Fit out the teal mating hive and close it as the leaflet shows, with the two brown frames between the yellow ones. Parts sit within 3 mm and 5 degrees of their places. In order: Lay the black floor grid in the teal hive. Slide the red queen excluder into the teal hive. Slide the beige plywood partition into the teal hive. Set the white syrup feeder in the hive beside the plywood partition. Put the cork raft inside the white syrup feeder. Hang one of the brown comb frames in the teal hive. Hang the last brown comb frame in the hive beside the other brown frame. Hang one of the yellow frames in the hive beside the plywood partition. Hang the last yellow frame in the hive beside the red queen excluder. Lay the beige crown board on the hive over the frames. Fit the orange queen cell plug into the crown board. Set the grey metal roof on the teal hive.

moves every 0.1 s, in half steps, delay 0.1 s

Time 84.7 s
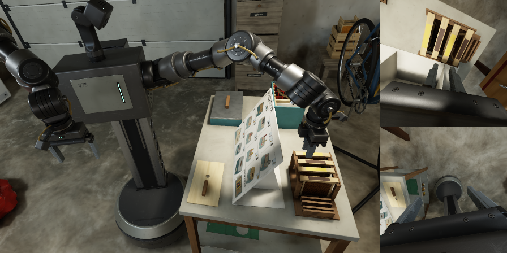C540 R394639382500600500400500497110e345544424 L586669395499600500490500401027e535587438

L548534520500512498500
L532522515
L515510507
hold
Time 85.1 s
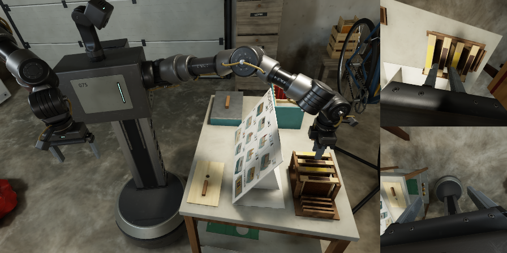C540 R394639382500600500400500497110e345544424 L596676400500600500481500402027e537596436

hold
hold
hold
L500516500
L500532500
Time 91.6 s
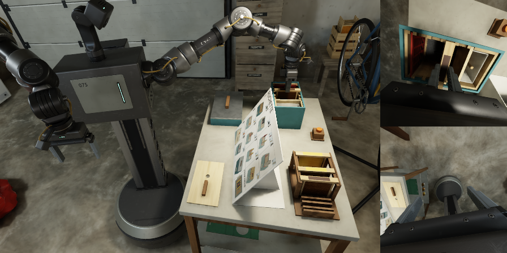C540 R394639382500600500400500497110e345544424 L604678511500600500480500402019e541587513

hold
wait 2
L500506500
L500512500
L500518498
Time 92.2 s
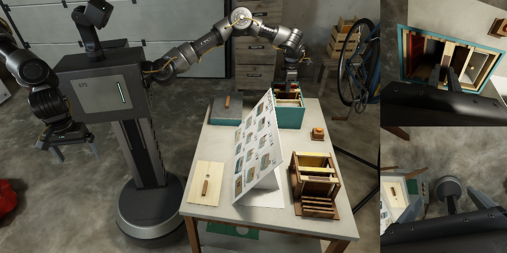C540 R394639382500600500400500497110e345544424 L604679511500600500480500402019e541588513

L500518500
L500520500
L500516500
L500510500e504514504
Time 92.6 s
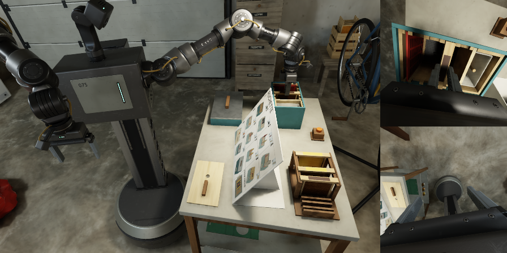C540 R394639382500600500400500497110e345544424 L604683511500600500480500402019e542590513

hold
hold
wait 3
L498500500500500500510
L498500500500500500504
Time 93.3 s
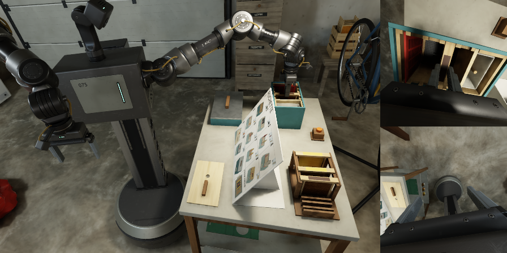C540 R394639382500600500400500497110e345544424 L604684511500600500480500402019e542592514

hold
hold
hold
hold
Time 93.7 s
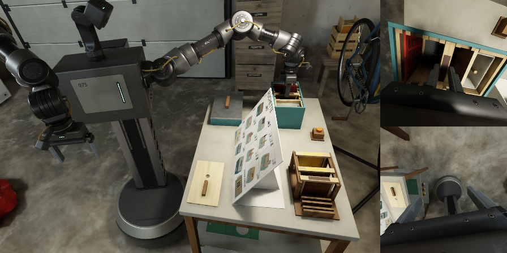C540 R394639382500600500400500497110e345544424 L604684511500600500480500402023e542592514

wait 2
L500484500
L500468496500500500504
L498454478
L494454454500500498500
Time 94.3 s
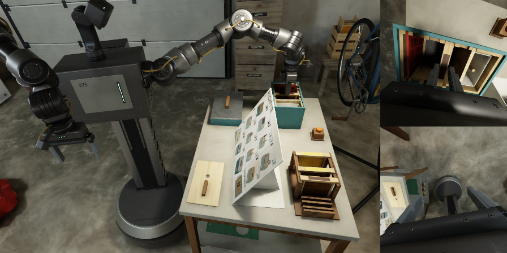C540 R394639382500600500400500497110e345544424 L604681510500600500480500402023e542590513

L491466425
L489484403500500496500
L489498387500500496500
L489500383497500494500
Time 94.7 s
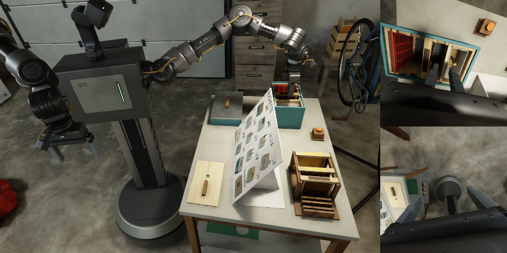C540 R394639382500600500400500497110e345544424 L603675495502600500480500402027e541585510

L489500383497500494500
L487500383497500494500
L487500381497500494500
L489500381497500492500
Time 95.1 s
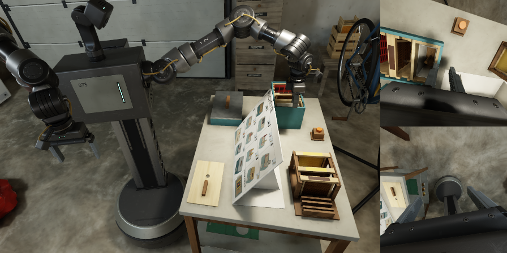C540 R394639382500600500400500497110e345544424 L601675473506600499480500402027e543585503

L489500381497500492500e517522448
L489500383499500492500
L489500381499500492500
L489500383497500492500
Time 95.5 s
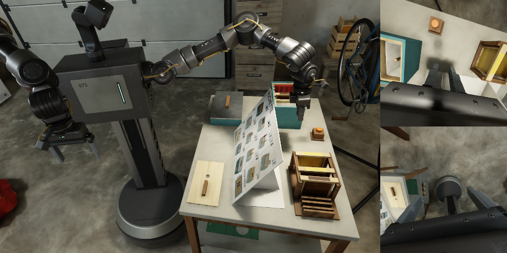C540 R394639382500600500400500497110e345544424 L599675450511599498480501402027e546588493

L489500381497500492500
L489498381497500492500
L489500383497500492500
L489500383497500492500
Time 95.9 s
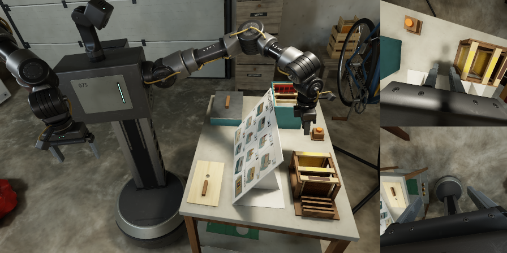C540 R394639382500600500400500497110e345544424 L597675427516599498481501402027e548592478

L489502383497500492500
L487502381497502492500
L487504381497502494500
L487502381497500494500
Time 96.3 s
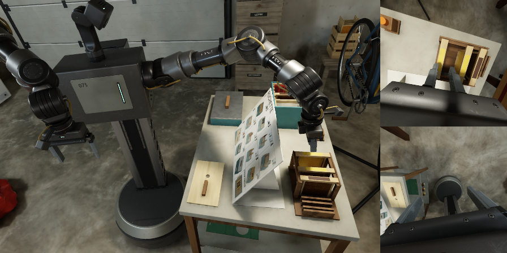C540 R394639382500600500400500496110e345544424 L595676405521598497481501402027e545591458

L487502389497500494500
L489502403
L491502429
L493500452
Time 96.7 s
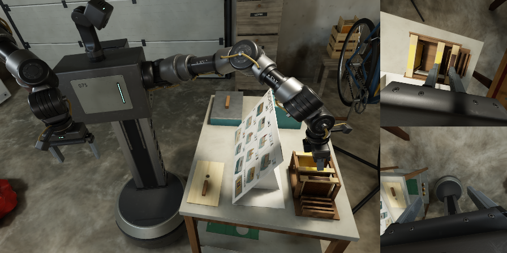C540 R394640382500600500400500497110e345544424 L593677385524597496481501402027e537593437

L498500474
L499498490498500498500
hold
hold
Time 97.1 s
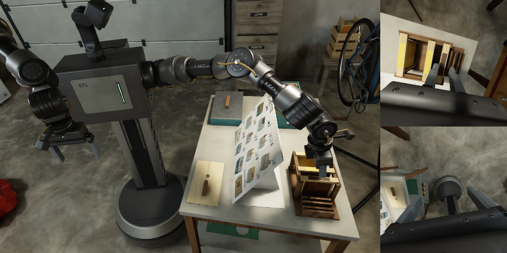C540 R394639382500600500400500497110e345544424 L593677380524597496481500402027e533595430

hold
hold
L500514502
L500530502
L500544502
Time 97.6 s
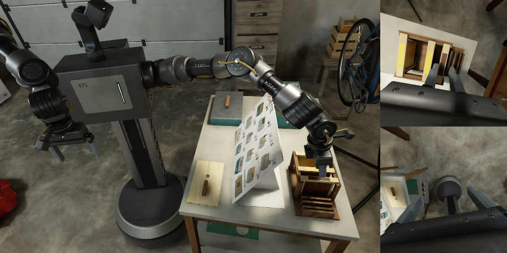C540 R394639382500600500400500497110e345544424 L593677380524597495481500402027e534595431

L500544502
L500538500
L500530500
L498518500
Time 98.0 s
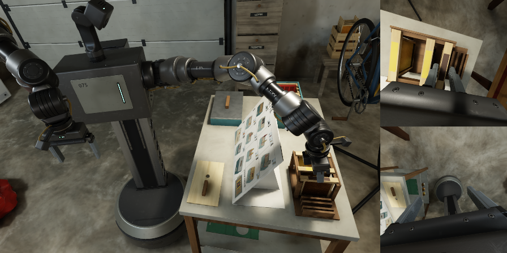C540 R394639382500600500400500497110e345544424 L593686381524597495481500402027e535600430

hold
hold
hold
hold
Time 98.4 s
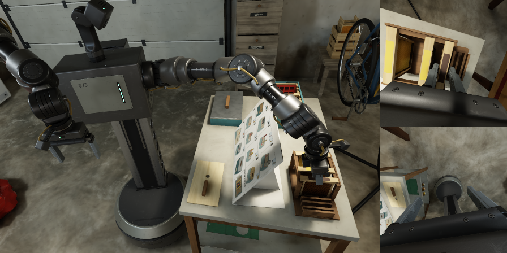C540 R394639382500600500400500497110e345544424 L593688381524597495481500402027e535601430

L500498500500500500473
hold
hold
L500500502
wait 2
L500492500
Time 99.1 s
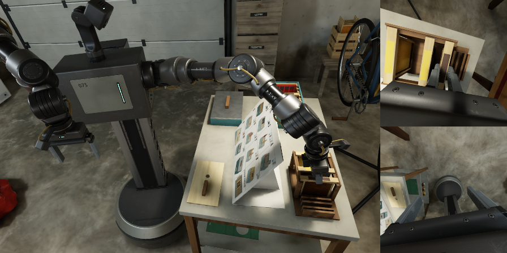C540 R394639382500600500400500497110e345544424 L593688381524597495481500402019e535601430

L500476500
L500448498
L498422500
L498398500
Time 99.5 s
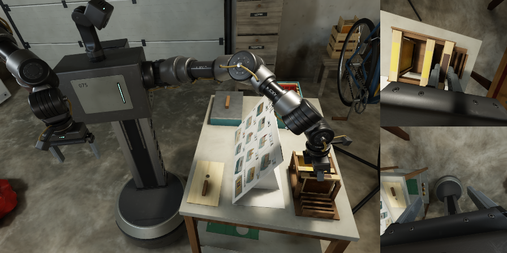C540 R394639382500600500400500497110e345544424 L593682381524597495481500402019e535599431

L498386504
L502394520
L504420546
L510450579
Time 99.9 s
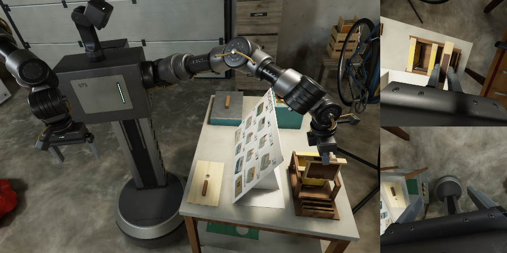C540 R394639382500600500400500497110e345544424 L593662383524597495481500402019e532588432

L512474607e543466612
L514484621e548482628
L512488625
L512490623e530492624
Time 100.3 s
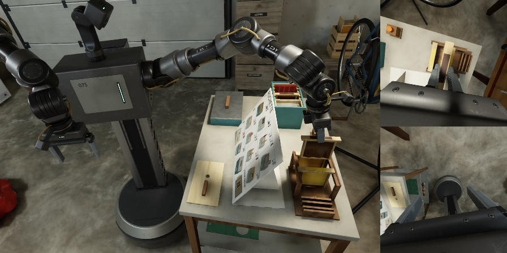C540 R394639382500600500400500496110e345544424 L595657403524597495481499402019e539581452

L512490623e517486619
L512488623502500500500e503478612
L512488625e496480607
L512488627e492484605
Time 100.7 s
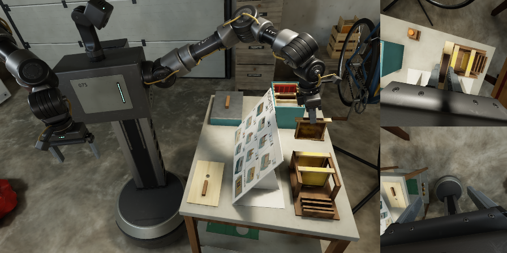C540 R394639382500600500400500497110e345544424 L597655426524597495480500402019e543578475

L512490627
L512490625
L512492625
L512492623
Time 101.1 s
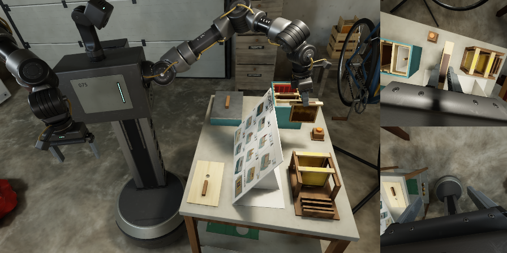C540 R394639382500600500400500497110e345544424 L599653450524597495480500402019e540576496

L512494625
L512496625
L512496625500502500500e473502573
L512498623e474508569
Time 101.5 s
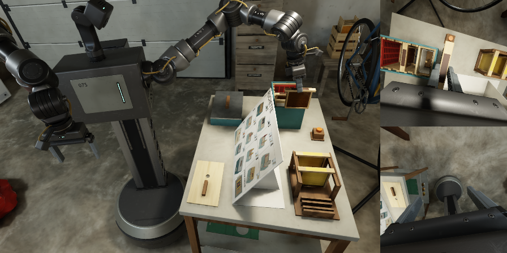C540 R394639382500600500400500497110e345544424 L602653474524597495480500402019e535575512

L512498623
L512498625
L512498623
L511500617
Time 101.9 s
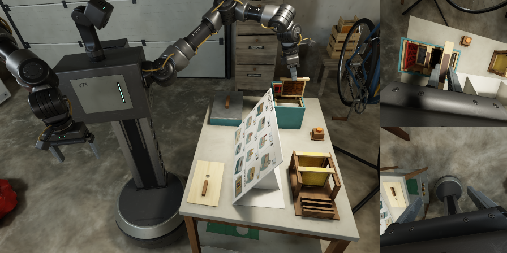C540 R394639382500600500400500497110e345544424 L604652498524597494479500402019e530576524

L510504606
L508510580
L505518550
L502520524
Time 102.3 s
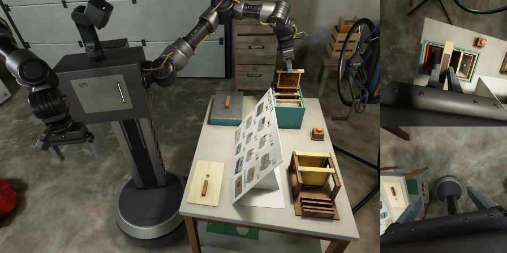C540 R394639382500600500400500497110e345544424 L606654517524597495479500402019e527577530

hold
hold
hold
hold
hold
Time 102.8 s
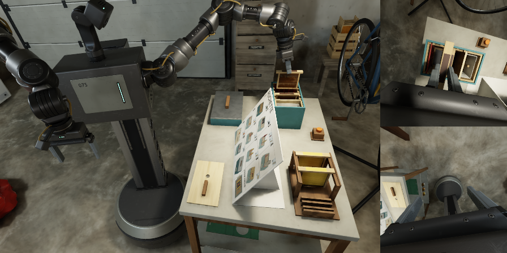C540 R394639382500600500400500497110e345544424 L606656519524597495479500402019e527579531

L500514500
L500530500
L500556500
L498572500
L498580500
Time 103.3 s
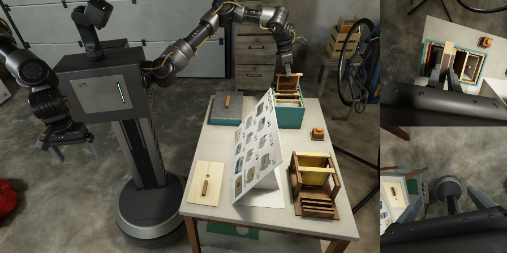C540 R394639382500600500400500497110e345544424 L606661519524597495479500402019e528582533

L500576500500498500500
L500558500
L498540498
L498518500
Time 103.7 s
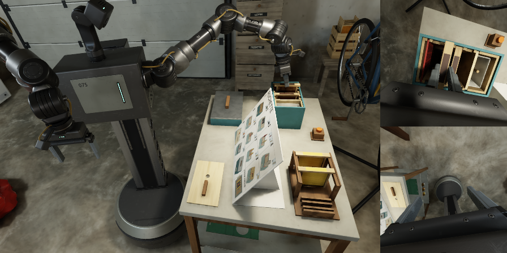C540 R394639382500600500400500497110e345544424 L606676519524597495480500402019e530590535

hold
hold
hold
hold
L500506500
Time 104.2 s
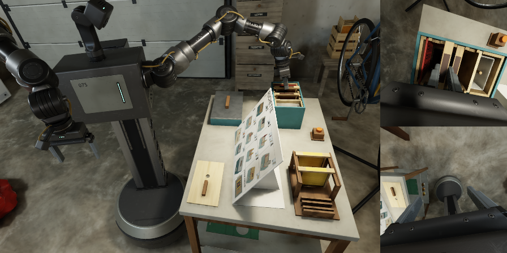C540 R394639382500600500400500497110e345544424 L606678519524597495480500402019e530592535

L500514500e503518506
L498518500e503518506
L500518500
L498518502
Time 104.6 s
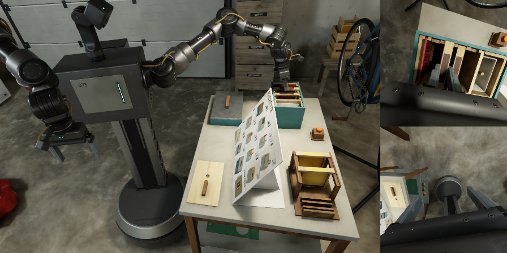C540 R394639382500600500400500497110e345544424 L606681519524597495480500402019e531594536

L498518500
L498518500
hold
hold
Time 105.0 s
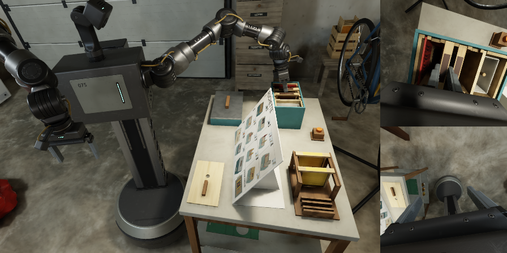C540 R393639382500600500400500497110e345544424 L606682519526596495480500402019e531595537

hold
hold
hold
hold
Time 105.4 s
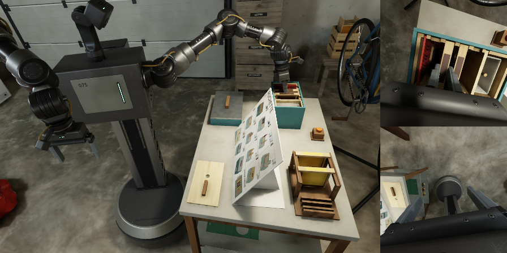C540 R394639382500600500400500497110e345544424 L606684519523597495480500402019e532595536

L500502500500500498510
L500502500500500498504
hold
hold
